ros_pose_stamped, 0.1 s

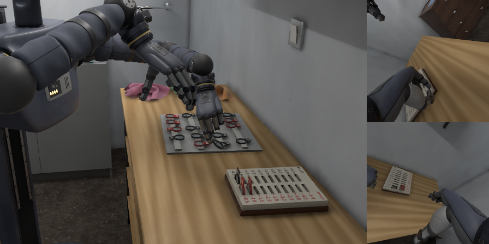R 495 -119 314, 0 0 -100, 100 0 0, 96, tips 15 -12 123, 21 106 124, 4 106 125, -13 107 122, -28 104 102. L 542 126 117, 25 4 -97, -23 97 -2, 9, tips 15 -29 124, 15 -62 126, 7 -45 65, -10 -42 58, -22 -41 52. Base. Camera 781 -933 627, -27 88 -39, 95 30 3
right_pose: {position: {x: 0.4945, y: -0.1193, z: 0.3139}, orientation: {x: -0.707, y: -0.707, z: 0.000, w: 0.000}}
right_gripper: {position: 0.0960}
right_thumb: {thumb_x: 0.0149, thumb_y: -0.0120, thumb_z: 0.1231}
right_index: {index_x: 0.0211, index_y: 0.1056, index_z: 0.1242}
right_middle: {middle_x: 0.0040, middle_y: 0.1063, middle_z: 0.1253}
right_ring: {ring_x: -0.0125, ring_y: 0.1067, ring_z: 0.1216}
right_little: {little_x: -0.0281, little_y: 0.1044, little_z: 0.1022}
left_pose: {position: {x: 0.5423, y: 0.1259, z: 0.1173}, orientation: {x: -0.118, y: 0.984, z: 0.003, w: 0.130}}
left_gripper: {position: 0.0089}
left_thumb: {thumb_x: 0.0151, thumb_y: -0.0295, thumb_z: 0.1240}
left_index: {index_x: 0.0154, index_y: -0.0621, index_z: 0.1258}
left_middle: {middle_x: 0.0069, middle_y: -0.0447, middle_z: 0.0646}
left_ring: {ring_x: -0.0098, ring_y: -0.0419, ring_z: 0.0575}
left_little: {little_x: -0.0218, little_y: -0.0411, little_z: 0.0522}
base: {forward: 0.0000, left: 0.0000, turn_left: 0.000}

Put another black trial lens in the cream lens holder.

right_pose: {position: {x: 0.4945, y: -0.1195, z: 0.3139}, orientation: {x: -0.707, y: -0.707, z: 0.000, w: 0.000}}
left_pose: {position: {x: 0.5495, y: 0.1216, z: 0.1249}, orientation: {x: -0.123, y: 0.987, z: 0.002, w: 0.102}}
left_gripper: {position: 0.0000}
left_thumb: {thumb_x: 0.0155, thumb_y: -0.0372, thumb_z: 0.1223}
left_index: {index_x: 0.0164, index_y: -0.0544, index_z: 0.1236}
left_ring: {ring_x: -0.0099, ring_y: -0.0417, ring_z: 0.0576}
left_little: {little_x: -0.0213, little_y: -0.0406, little_z: 0.0525}
base: {forward: 0.0000, left: 0.0000, turn_left: -0.001}
